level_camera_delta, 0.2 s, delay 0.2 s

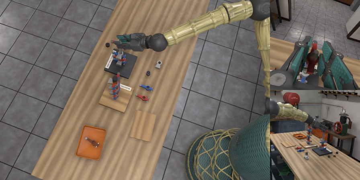R -34 1111 710, -81 50 32, 36 -1 93, 26. Camera 1364, 4 93 37, 100 -4 0

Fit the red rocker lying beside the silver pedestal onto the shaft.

R500577500500500500474
